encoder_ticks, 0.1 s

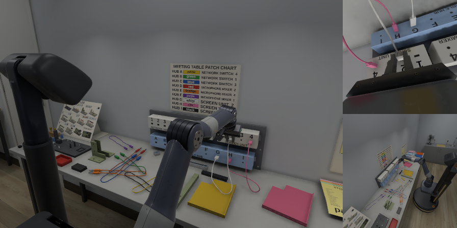R joints 10 40 46 7 57 -11, 737 -92 199, 60 0 -80, 0 100 0, 20. Torso joints 337. Base. Camera -268 -271 640, 85 45 -29, 46 -89 -1
2157,2507,2576,2124,2697,1921,20,337,0,0,2048

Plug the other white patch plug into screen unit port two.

2156,2518,2560,2122,2702,1923,0,337,0,0,2048
